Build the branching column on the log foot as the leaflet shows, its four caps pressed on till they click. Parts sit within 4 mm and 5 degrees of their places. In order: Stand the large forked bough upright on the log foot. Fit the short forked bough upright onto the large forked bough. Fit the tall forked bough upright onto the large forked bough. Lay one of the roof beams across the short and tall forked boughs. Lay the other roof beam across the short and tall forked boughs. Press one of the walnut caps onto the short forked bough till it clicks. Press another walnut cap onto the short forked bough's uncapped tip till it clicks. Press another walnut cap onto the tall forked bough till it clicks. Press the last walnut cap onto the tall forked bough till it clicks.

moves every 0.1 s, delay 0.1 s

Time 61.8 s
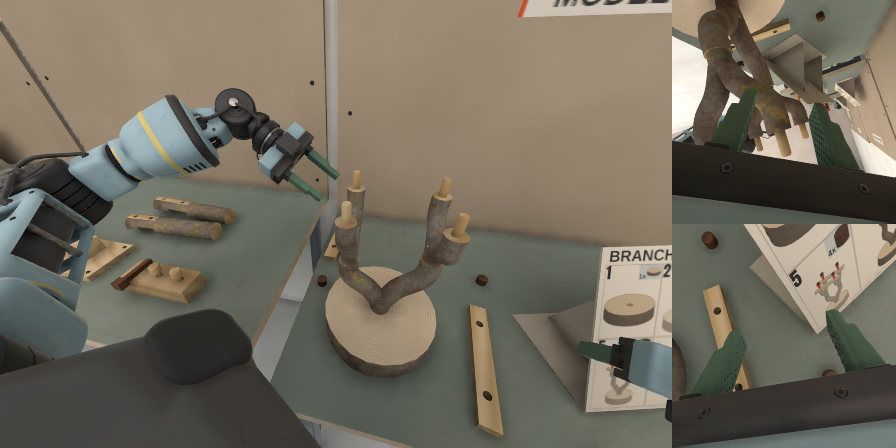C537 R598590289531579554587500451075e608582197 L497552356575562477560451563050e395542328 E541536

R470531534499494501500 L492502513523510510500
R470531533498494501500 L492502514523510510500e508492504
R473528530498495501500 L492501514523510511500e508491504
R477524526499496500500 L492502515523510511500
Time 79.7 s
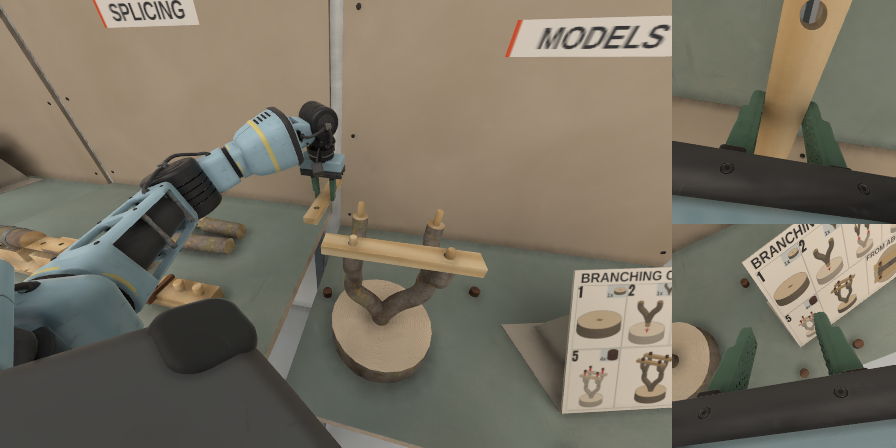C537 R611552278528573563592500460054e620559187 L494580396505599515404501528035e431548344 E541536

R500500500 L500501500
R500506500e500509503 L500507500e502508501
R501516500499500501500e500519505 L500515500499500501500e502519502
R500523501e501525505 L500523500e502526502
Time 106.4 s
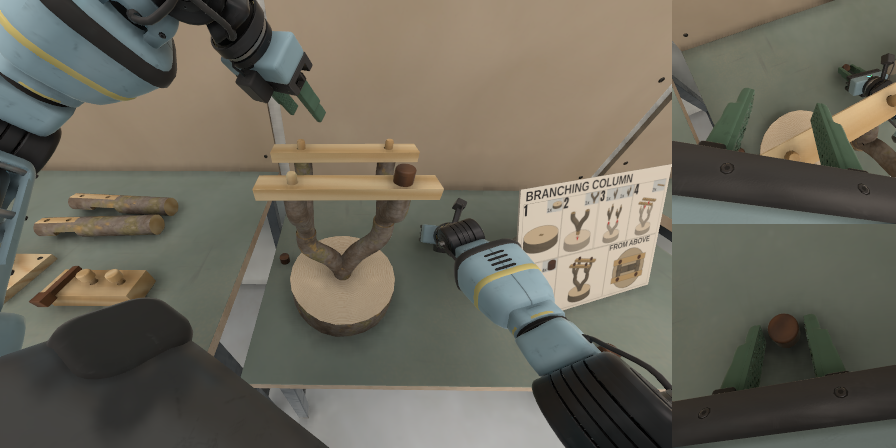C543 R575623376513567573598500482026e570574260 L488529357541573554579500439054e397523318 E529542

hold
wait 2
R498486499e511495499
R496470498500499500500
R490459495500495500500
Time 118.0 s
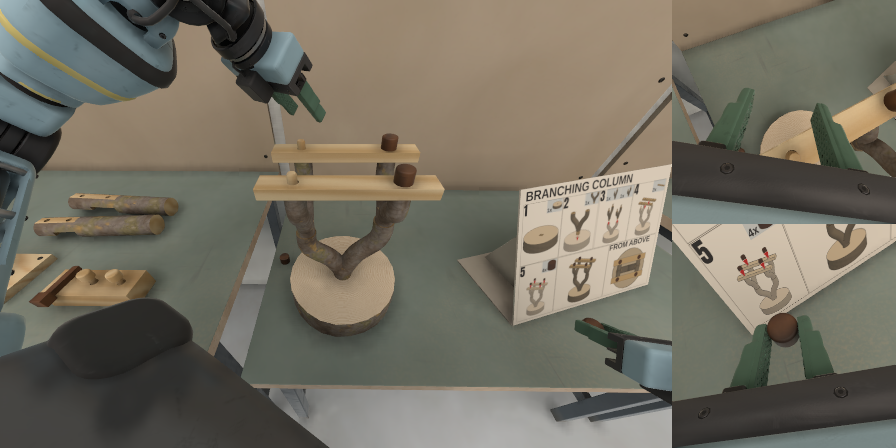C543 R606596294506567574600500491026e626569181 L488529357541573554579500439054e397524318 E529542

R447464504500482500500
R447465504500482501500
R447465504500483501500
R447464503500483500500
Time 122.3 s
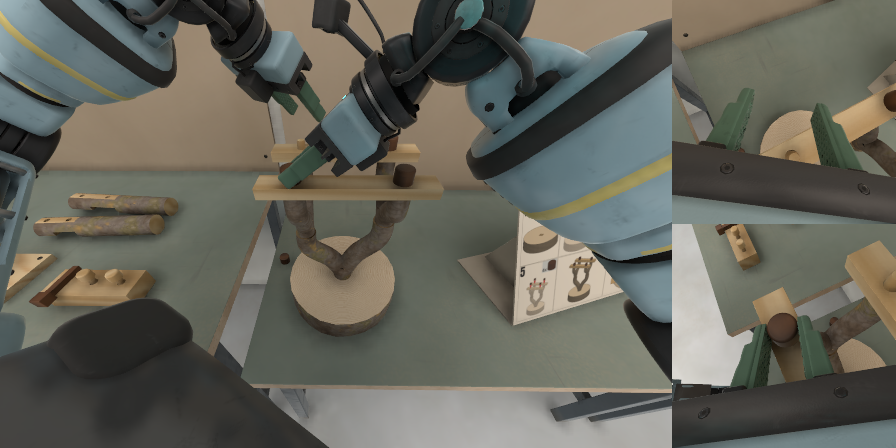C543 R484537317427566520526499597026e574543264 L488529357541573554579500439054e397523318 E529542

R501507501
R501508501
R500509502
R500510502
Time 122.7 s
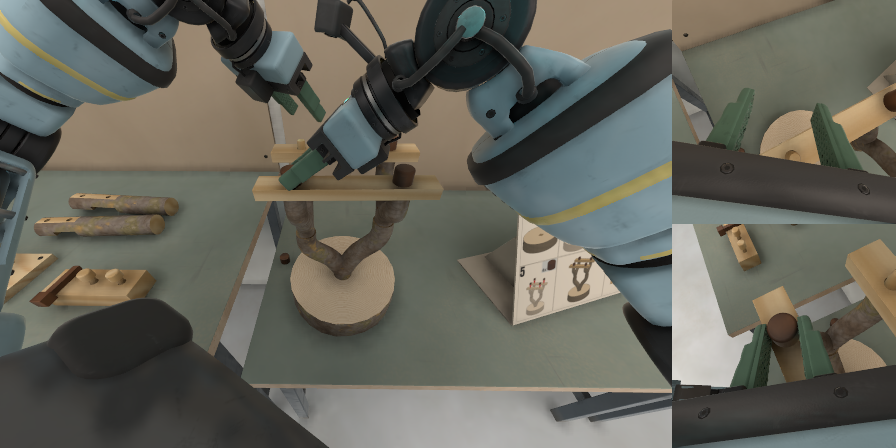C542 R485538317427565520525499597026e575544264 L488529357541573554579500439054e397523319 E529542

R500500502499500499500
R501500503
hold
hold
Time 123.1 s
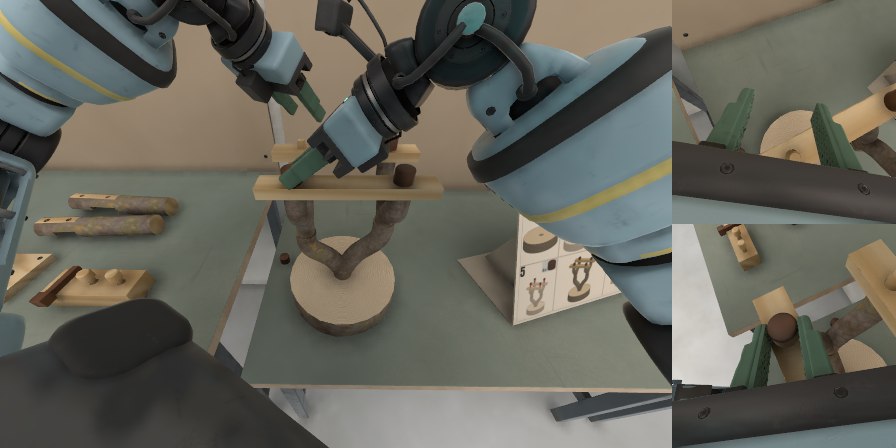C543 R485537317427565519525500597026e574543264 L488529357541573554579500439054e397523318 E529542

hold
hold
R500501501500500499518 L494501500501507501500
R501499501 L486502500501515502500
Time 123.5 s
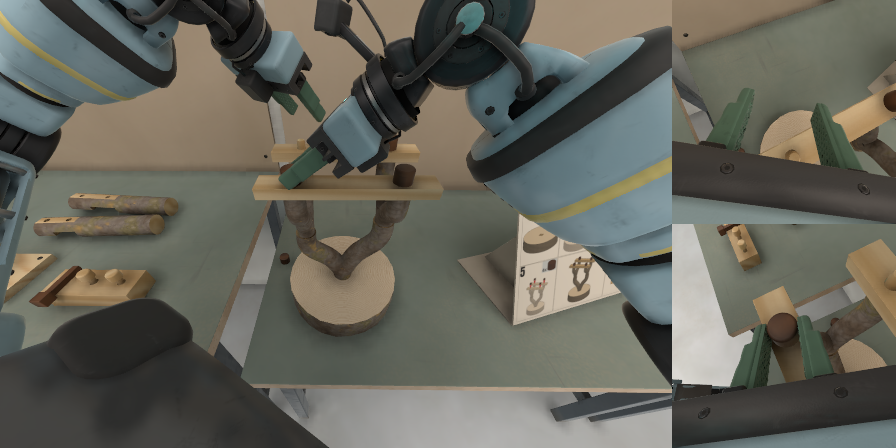C543 R485537317427566519525500597026e574543264 L488529357542573554578500438054e396524318 E529542

R506488499500501499500 L480503500502520503500
R515476496500502499500 L477503500502524504503
R532476494500509500500 L476505499502527504500
R547484492499517500500 L477507498502528504500
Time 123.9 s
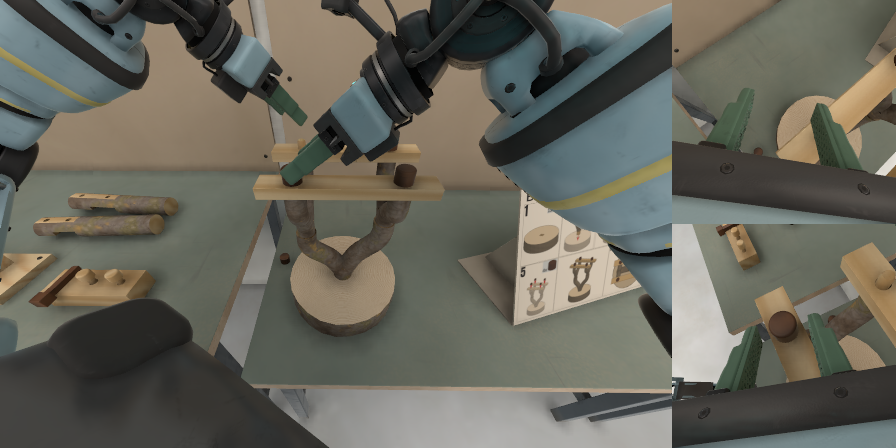C543 R490531316428567521528500596044e579539262 L479530357553575540554506416057e386530313 E529542

R556492492498522499500 L479510497503528504500
R559497491498524499500 L480513497503528504500
R559502491499525499500 L481518498502527504500
R559506491499525499500 L484522498502527505503
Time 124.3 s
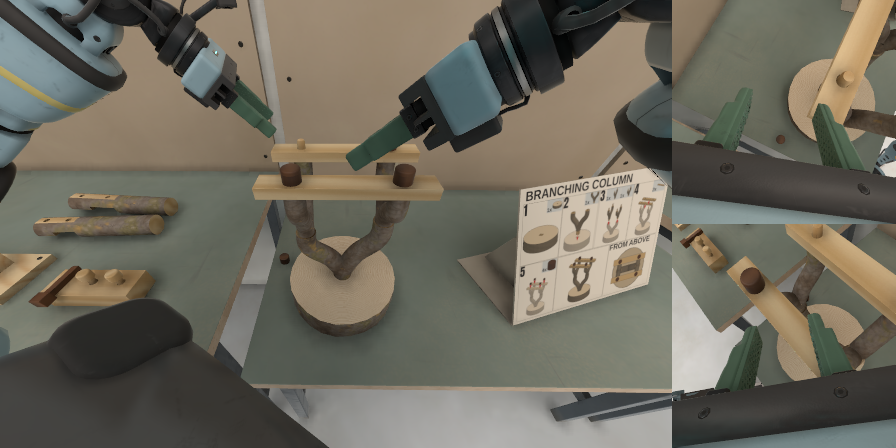C543 R514528312440568543559501581044e599538250 L470535356561577519515512402057e381534309 E529542

R559509490498524499500 L487525497503528505500
R559512490498523499500 L490528497503528504504e501504501
R559515490498523499500 L491530497502528504500e503503503
R559516490498524499500 L492531498503528505500e506504506
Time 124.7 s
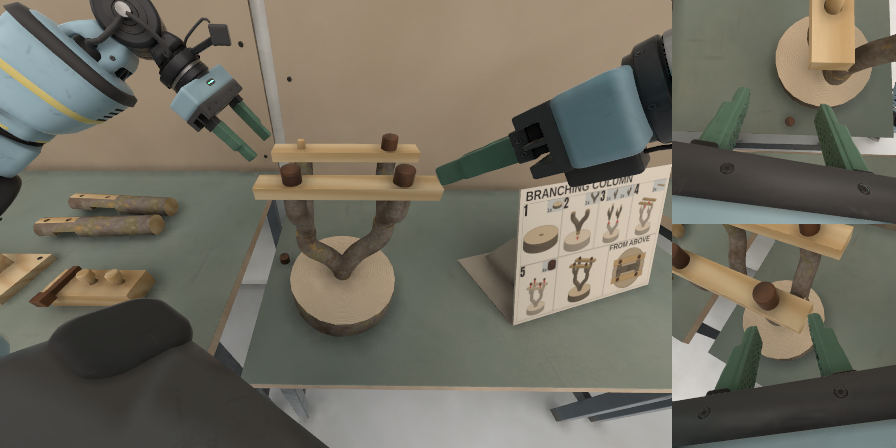C543 R540533307460569560584501554044e614540235 L464547355559580496473516405061e381537310 E529542

R559516490498524498500 L494534498503527505500e509505508
R559516489498523498500 L494534498502527504500
R559516488498523499500 L494534498502528504503
R558516488499523499500 L495534498503528505500
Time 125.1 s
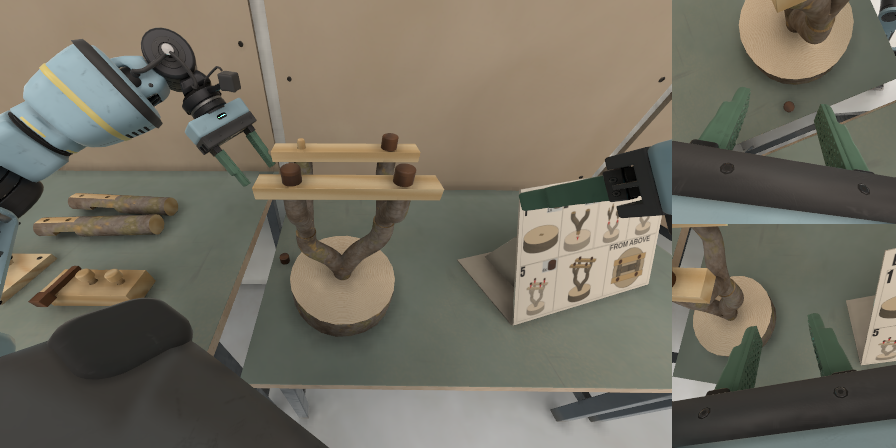C543 R566540302485572568598501521044e623542219 L461561354548584477436516425064e386539313 E529542

R556516488499522499500 L496535498503527505500
R552515489499521499500 L497535498503527504500
R542512491499517499500 L498534498503527504500
R532509493498513499500 L499534499503528505500
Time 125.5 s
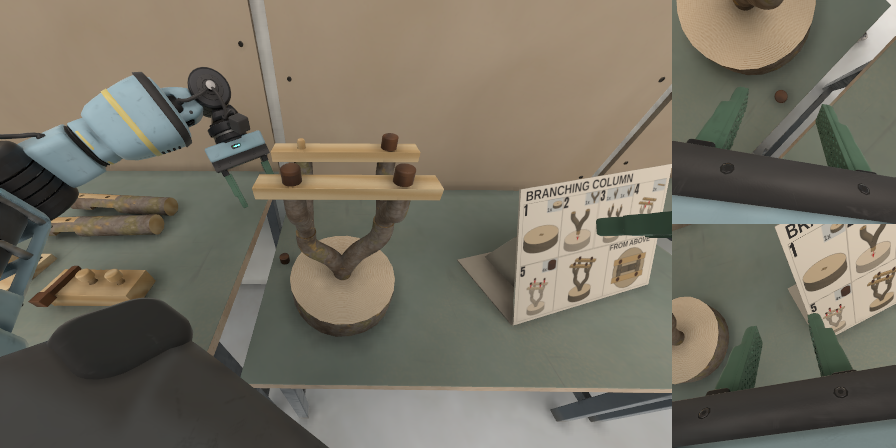C543 R590546297508572569599500488044e627545207 L460577353530589464410514459064e392543318 E529542

R518505496499507499500 L502534499502528505500e521506512
L504534499502527504500e520505511
L506533499503527504500
L507532499503527504500
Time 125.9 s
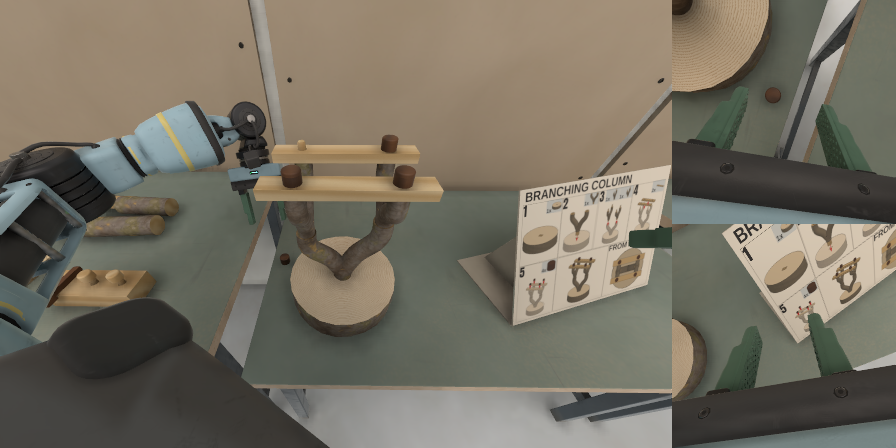C543 R596548296515573567598499479044e628546205 L461592353507591460400508500064e401546323 E529542

L508528499503525504500
L507525499502521504500
L506520499502517503500
L504515500502512502500
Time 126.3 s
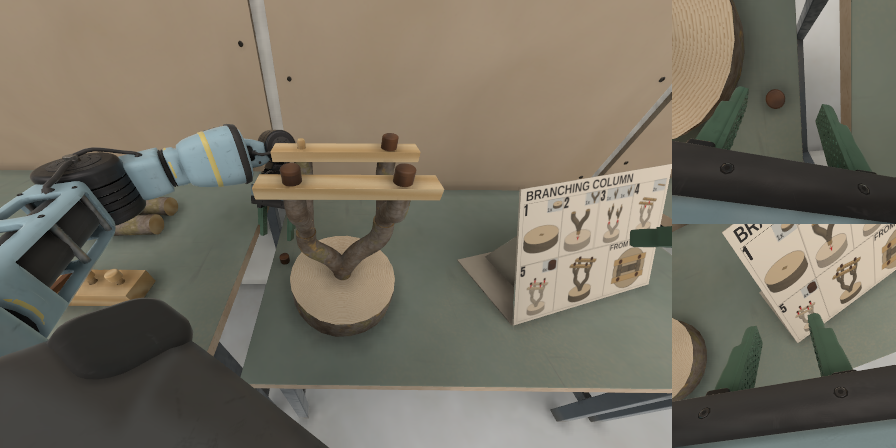C543 R596548296515573567598499480044e628546205 L464604352488592464406502535064e409549326 E529542

L503507500501507501500
L501502500
hold
hold
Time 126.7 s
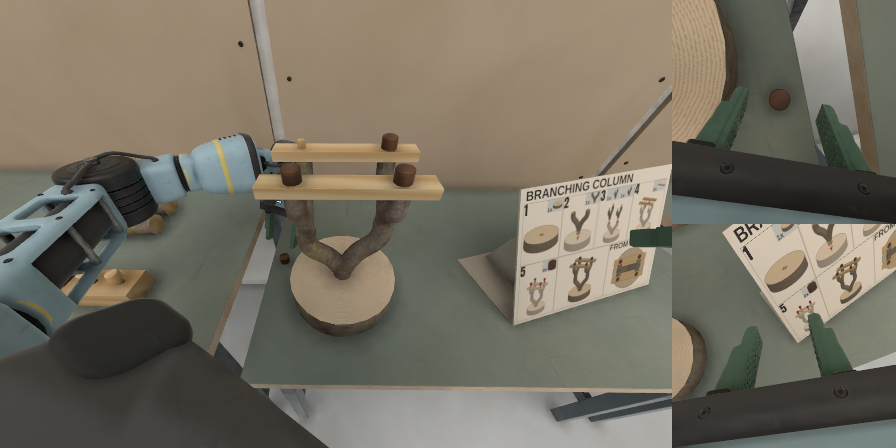C543 R596548296515573567598499480044e628546205 L465607352483593466410500543064e411550327 E529542

L500514499500499500484
L500527499500499499476
L500530499
L500525499
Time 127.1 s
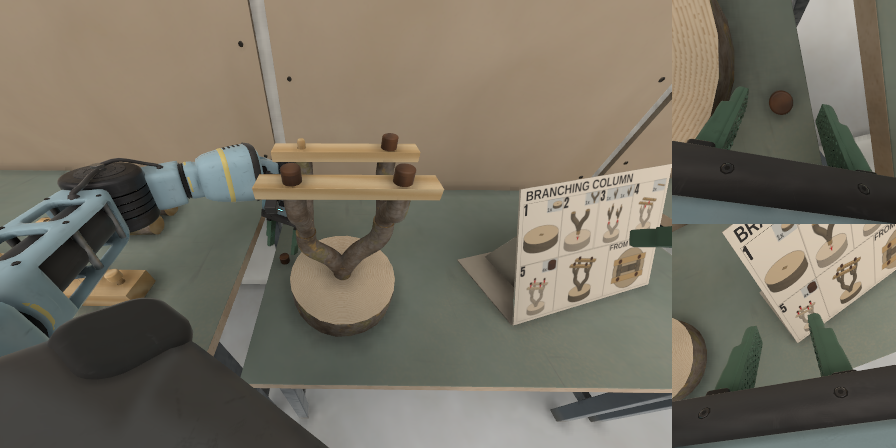C543 R596548296515573567598499480044e628546205 L465616352484593466410500543064e411554326 E529542

L500522500
L500519500
L499511500
L500503500
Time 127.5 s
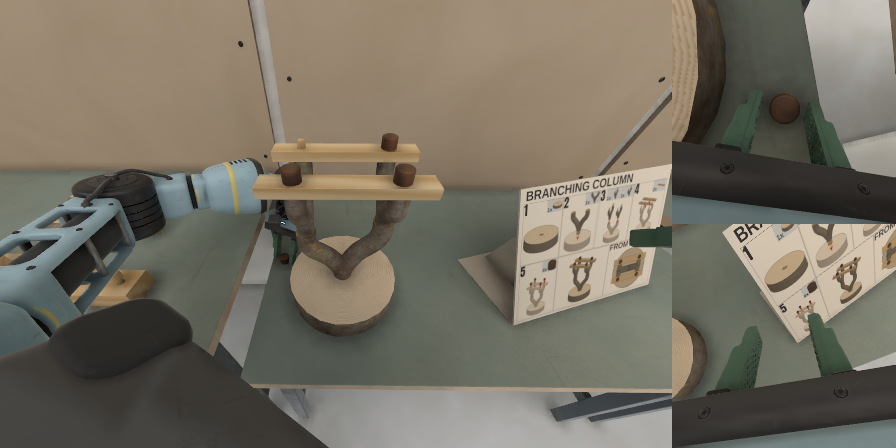C543 R596548296515573567598499480044e628546205 L465623352484593466410501543040e412557326 E529542

hold
L500500500500500500460
hold
hold
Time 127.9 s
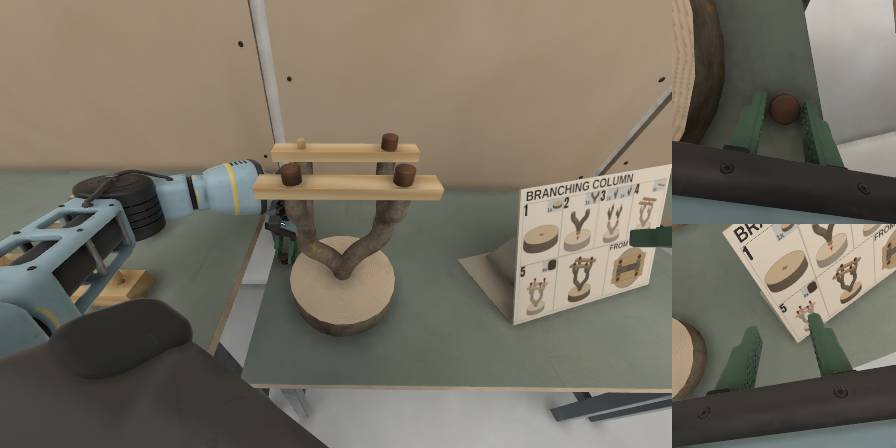C543 R596548296515573567598499480044e628546205 L465623352485593466410501543026e412557326 E529542

hold
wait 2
L500485500e498490501
L501470502500498500500
L503461507500489500500
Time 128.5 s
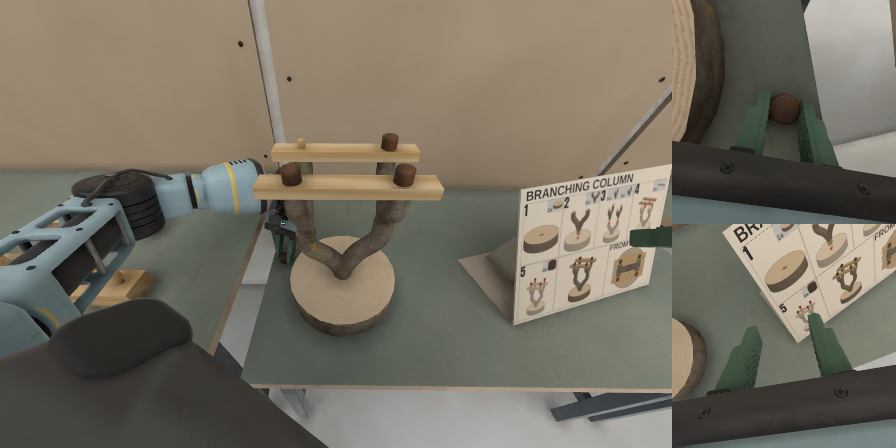C543 R596548296515573567598499480044e628546205 L465619352485593466409500542026e411554326 E529542

L506460511500481500500
L508459516500476500500
L508460517500473501500
L509460515500472501500
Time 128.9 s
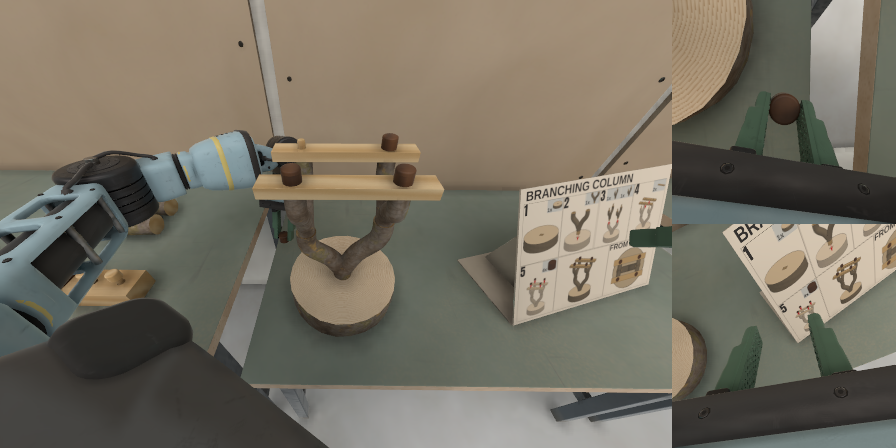C543 R596548296515573567598499480044e628546205 L468601357495593463401500513026e412548327 E529542

L509459514500473500500
L509459512500473500500
L509458509500472500500e498482499
L509457505500472500500e494481497
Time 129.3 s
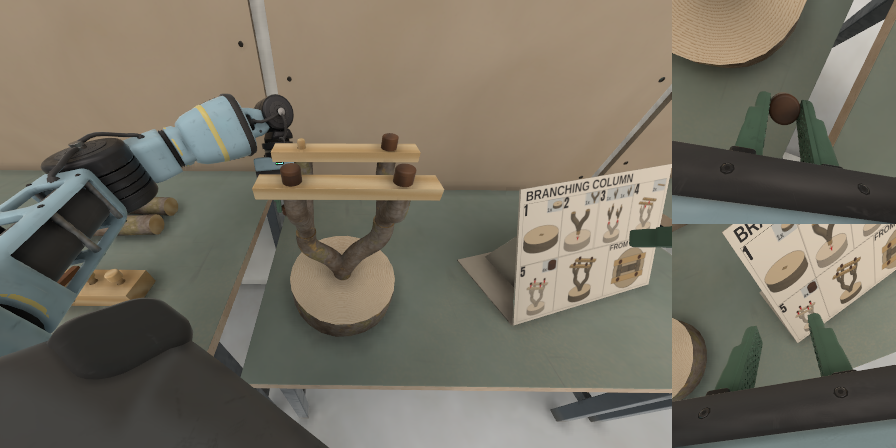C543 R596548296515573567598499480044e628545205 L472583363511593464404500471026e413541327 E529542

L509456503501473500500
L509457500500473500500
L509456499500473500500
L509457498500473500500
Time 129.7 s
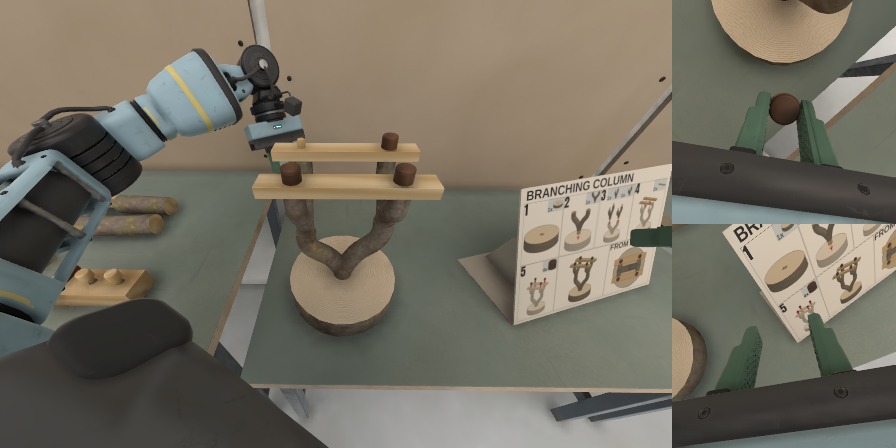C543 R596548296515573567598499480044e628545205 L475563364524593472424500435026e410533326 E529542

L509458496500472500500
L508459494500472500500
L508461491500473500500
L509464487500473500500e493481493
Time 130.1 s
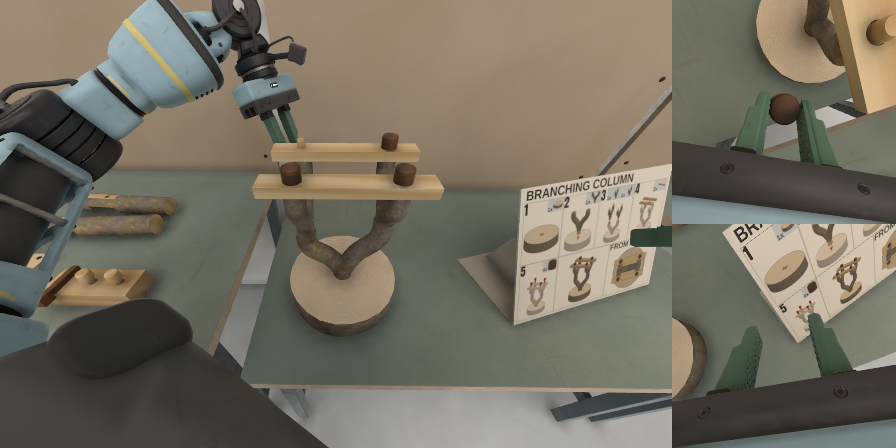C543 R596548296515573567598499480044e628545205 L479545362534593485458500409026e408527324 E529542

L509467482500472500500
L509472476500472500500
L509478473500473500500
L509484473500475500500
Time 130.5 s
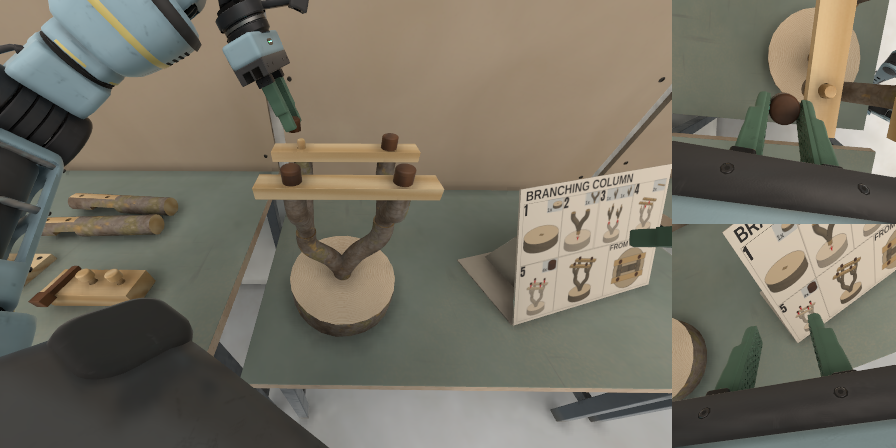C543 R596548296515573567598499480044e628546205 L483532353537593500498501400026e404520321 E529542

L508489475499479500500
L505500484499487500500
L502509493500494500500
L500510498
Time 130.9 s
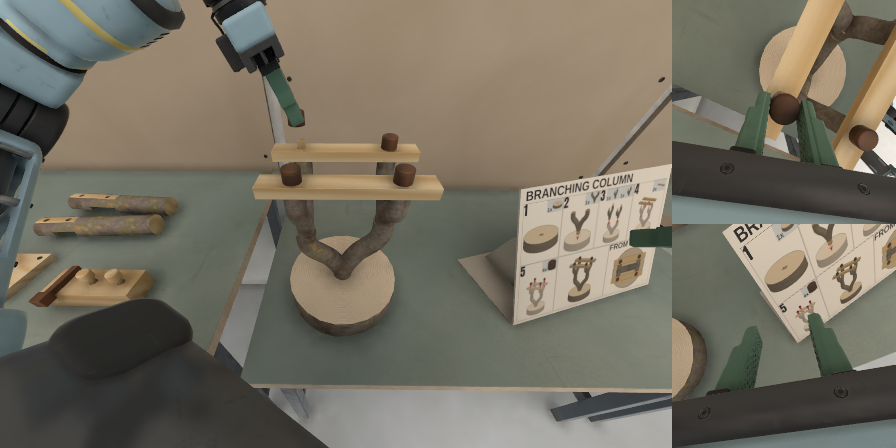C542 R596548296515573567598499480044e628546205 L486529344536593510524501403026e402519320 E529542

L500506499
hold
L500501500500499500500
hold
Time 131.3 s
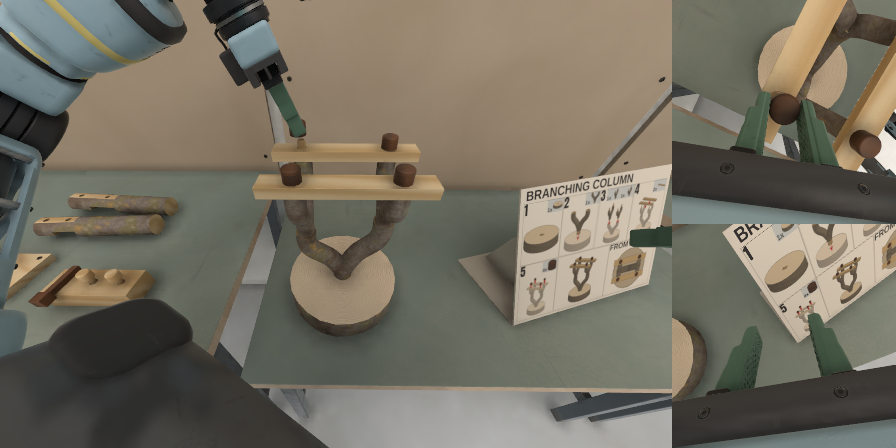C543 R596548296515573567598499480044e628546205 L486531343536593510525501403026e402519320 E529542

hold
hold
L501500501
L501502502500501500500
L501504503
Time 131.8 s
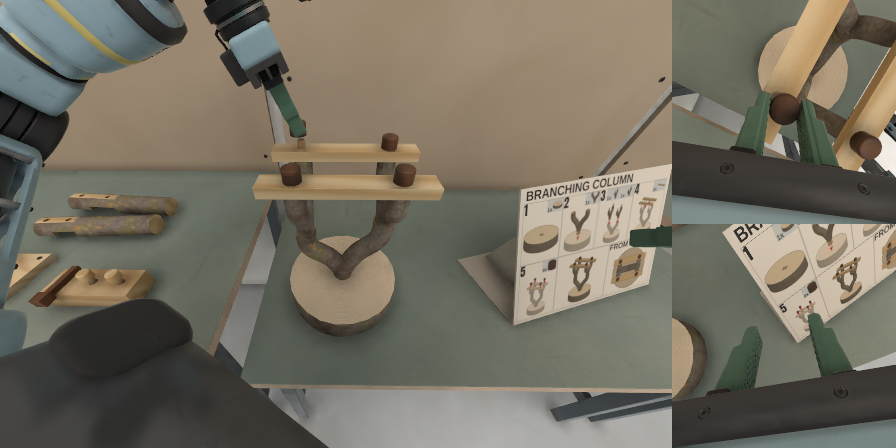C543 R596548296515573567598499480044e628546205 L486532344536593510525501403026e402520320 E529542

L501504503500501499500
L501504502
L501505501
L500505501
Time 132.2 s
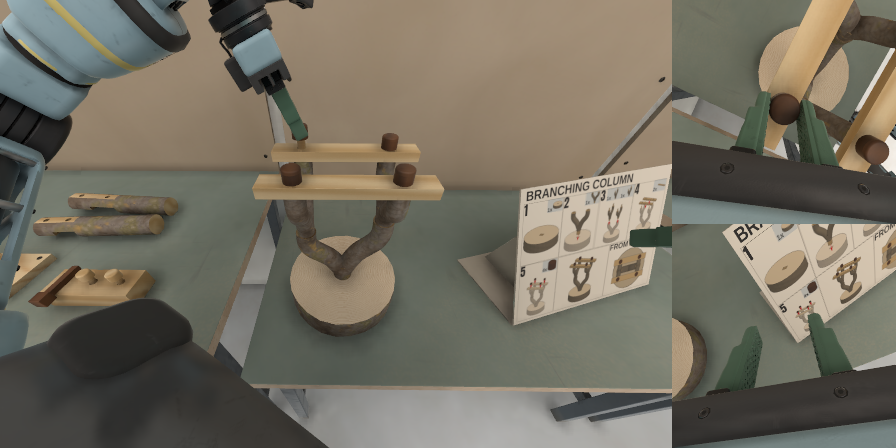C543 R596548296515573567598499480044e628546205 L487534345537592510525500403026e402521320 E529542

L500505501
L500505500
L500505500
L500505500
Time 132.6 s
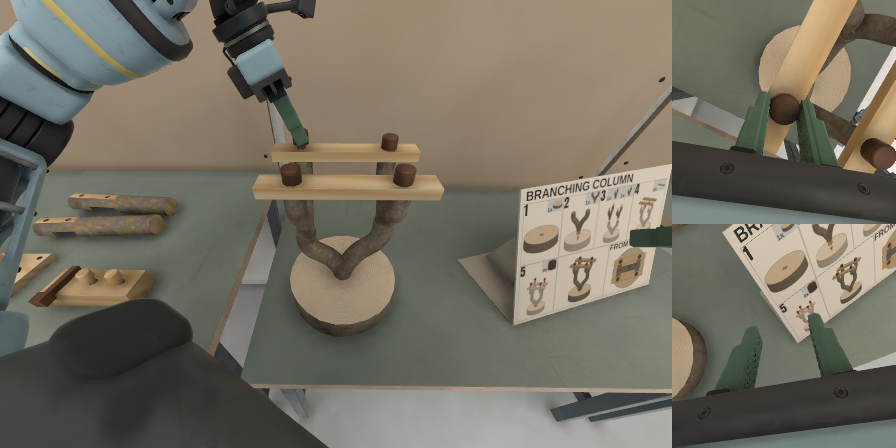C543 R596548296515573567598499480044e628546205 L486536345537593510525500403026e401522320 E529542

L500504500
L500504500
L500504500
L500504499
